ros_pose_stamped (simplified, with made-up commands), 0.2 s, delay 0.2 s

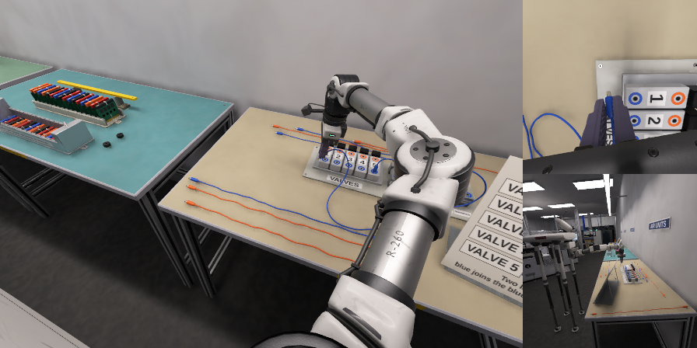R 894 88 106, -2 7 -100, 97 22 0, 10. Base. Camera 246 32 591, 67 29 -69, 39 -92 0
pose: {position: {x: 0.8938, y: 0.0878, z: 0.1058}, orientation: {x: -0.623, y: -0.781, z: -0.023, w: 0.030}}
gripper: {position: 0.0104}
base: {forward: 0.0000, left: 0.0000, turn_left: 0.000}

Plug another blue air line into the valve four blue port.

pose: {position: {x: 0.9248, y: -0.0081, z: 0.1125}, orientation: {x: -0.598, y: -0.780, z: 0.112, w: -0.144}}
gripper: {position: 0.0003}
